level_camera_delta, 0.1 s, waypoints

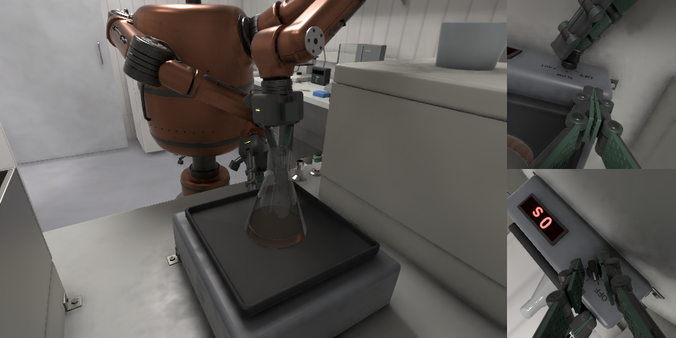R 9 362 587, 1 27 -96, 44 87 24, 23. L 66 300 566, 9 98 -15, 88 0 48, 0. Camera 409, 1 45 89, 100 -1 0

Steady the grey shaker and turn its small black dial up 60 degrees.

R500500499500500500477 L500505499500500501500
